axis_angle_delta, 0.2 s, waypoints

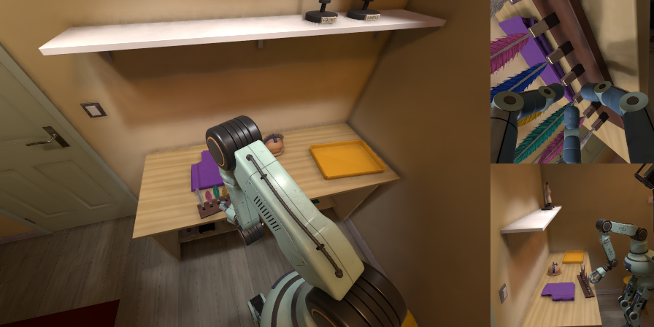R 449 86 73, 82 6 -58, -36 84 -41, 21, tips 0 -18 147, 16 10 146, -16 9 147. Base. Camera 41 179 834, 60 -26 -76, -40 -92 0

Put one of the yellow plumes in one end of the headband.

position: 1.5 0.1 -1.0; rotation: -0.13 0.96 0.26 0.1; gripper: 2.1; thumb: 0.0 0.0 -0.1; index: 0.0 0.0 0.0; middle: 0.0 0.1 0.0
base: 0.0 0.0 0.0
